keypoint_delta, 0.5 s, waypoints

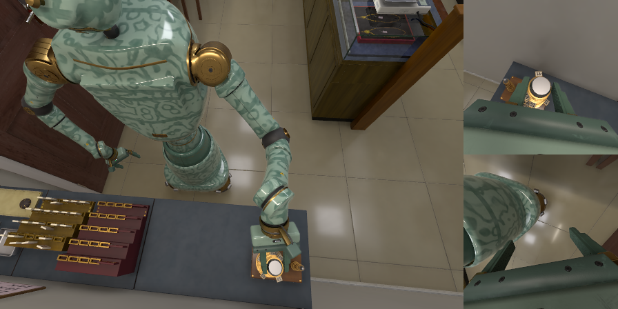R -633 1104 448, 24 97 8, -87 25 -43, 110. L 89 620 -50, 6 69 -72, -100 0 -9, 45. Base. Camera 1650, -3 92 40, 100 4 0

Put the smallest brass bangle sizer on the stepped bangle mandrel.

R500500500 L500500502484500500514499501 B500500500
